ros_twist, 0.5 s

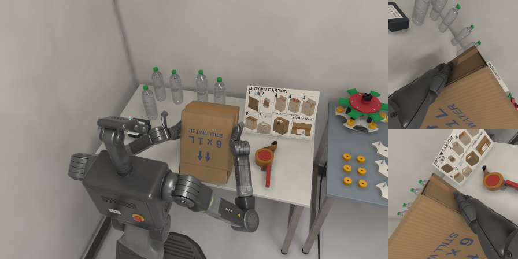R 475 -242 1056, 36 89 -28, 70 -46 -54, 29, tips 55 104 74, 26 144 97, 4 154 101, -18 145 97, -40 123 85. L 472 -96 1057, 41 -87 -27, -69 -49 54, 30, tips 55 -104 74, 26 -143 97, 4 -154 102, -18 -145 97, -40 -123 85. Base. Camera -554 -508 2228, 64 25 -73, 30 -95 -7

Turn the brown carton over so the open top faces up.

right_twist: {linear: {x: 0.020, y: 0.003, z: -0.022}, angular: {x: -0.02, y: 0.67, z: -0.01}}
right_gripper: {position: 0.029}
right_thumb: {thumb_x: 0.002, thumb_y: -0.001, thumb_z: 0.001}
right_index: {index_x: 0.003, index_y: 0.006, index_z: -0.011}
right_middle: {middle_x: 0.001, middle_y: -0.001, middle_z: 0.002}
right_ring: {ring_x: 0.002, ring_y: -0.002, ring_z: 0.002}
right_little: {little_x: 0.000, little_y: 0.000, little_z: 0.000}
left_twist: {linear: {x: 0.020, y: 0.003, z: -0.022}, angular: {x: -0.02, y: 0.67, z: -0.01}}
left_gripper: {position: 0.030}
left_thumb: {thumb_x: 0.000, thumb_y: 0.000, thumb_z: 0.000}
left_index: {index_x: 0.000, index_y: 0.000, index_z: 0.000}
left_middle: {middle_x: 0.000, middle_y: 0.000, middle_z: 0.000}
left_ring: {ring_x: 0.000, ring_y: 0.000, ring_z: 0.000}
left_little: {little_x: 0.000, little_y: 0.000, little_z: 0.000}
cmd_vel: {linear: {x: 0.000, y: 0.000}, angular: {z: 0.000}}
